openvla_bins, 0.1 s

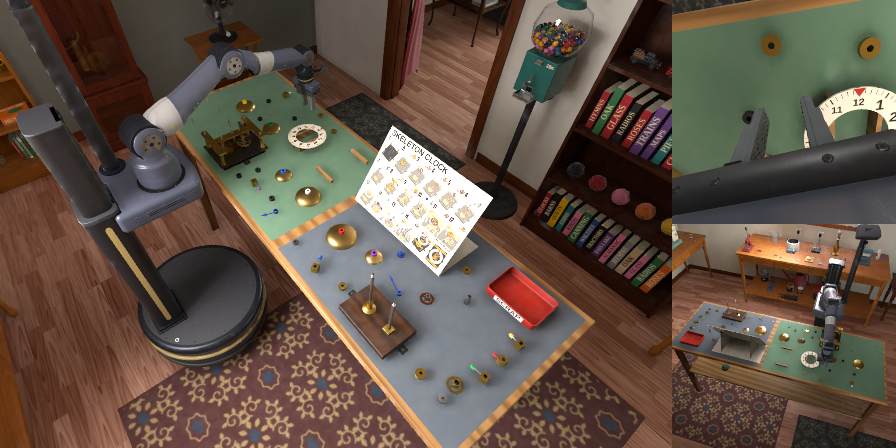R -115 -510 1739, 5 61 79, 72 53 -45, 37. Base. Camera 1099, -1 -64 -77

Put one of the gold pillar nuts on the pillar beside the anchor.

129 128 129 128 128 128 85 142 130 128
